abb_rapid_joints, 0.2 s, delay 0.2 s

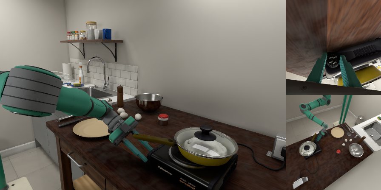R joints -10 95 -115 118 -148 90 -27, 502 488 37, 77 28 -58, 0 90 44, 36. Camera 933 3 459, -67 69 -25, 71 70 2
MoveAbsJ [-10.3,94.6,-115.0,117.9,-148.4,90.2,-27.2], vmax, fine, tool0;
g_MoveTo 36.1;

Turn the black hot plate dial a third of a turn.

MoveAbsJ [-17.2,97.9,-115.2,110.3,-133.0,93.5,-41.4], vmax, fine, tool0;
g_MoveTo 26.0;
